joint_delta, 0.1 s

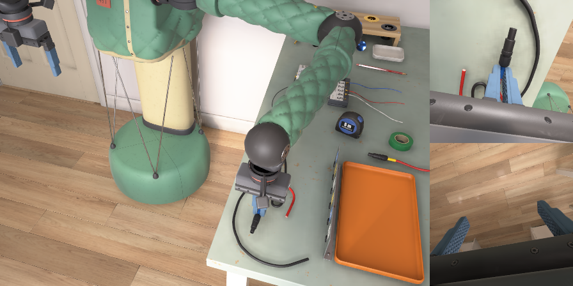R joints 104 23 -84 109 -75 96 -93, 637 80 247, 0 0 -100, 0 100 0, 110. L joints 83 79 -84 92 88 -89 13, 712 695 33, 0 1 -100, 0 -100 -1, 6. Torso joints 520. Camera 1258 791 761, -68 -26 -69, -35 94 -1

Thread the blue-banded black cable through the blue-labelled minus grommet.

L516500519500505466469494
